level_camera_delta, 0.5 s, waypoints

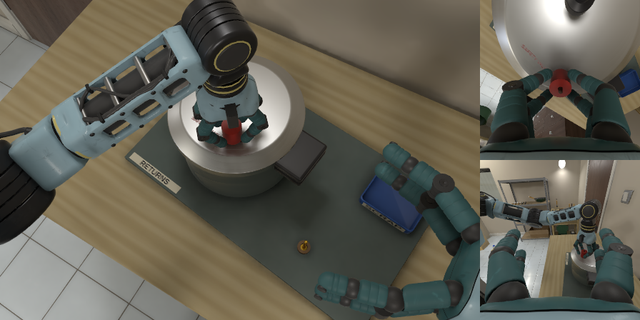R 92 371 98, -86 7 51, 51 4 86, 112, tips 19 -66 131, 19 66 131, -19 66 131, -19 -66 131. L -41 595 313, 0 100 0, 98 0 19, 21, tips 18 19 131, 19 -19 131, -19 -19 131, -19 19 131. Base. Camera 807, -4 92 40, 100 5 0

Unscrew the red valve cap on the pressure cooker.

R500500500 L500500500500500500495t500498500i500503500m500508500r500492500 B500500500
